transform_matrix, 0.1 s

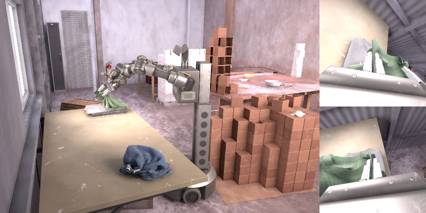R 820 -150 982, 71 23 -67, 35 -94 5, 6. L 757 25 980, 80 -3 -60, 31 -83 46, 7. Base. Camera 416 2156 1467, -7 -96 -27, -100 7 0
right matrix: 0.613 0.346 0.710 0.820 0.264 -0.937 0.229 -0.150 0.744 0.047 -0.666 0.982; gripper: 0.006
left matrix: 0.511 0.309 0.802 0.757 0.553 -0.832 -0.032 0.025 0.658 0.460 -0.596 0.980; gripper: 0.007
base: 0.000 0.000 0.000

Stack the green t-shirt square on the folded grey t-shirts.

right matrix: 0.595 0.344 0.727 0.830 0.271 -0.937 0.221 -0.145 0.757 0.066 -0.650 0.972; gripper: 0.004
left matrix: 0.496 0.308 0.812 0.767 0.554 -0.832 -0.022 0.029 0.669 0.461 -0.583 0.969; gripper: 0.005
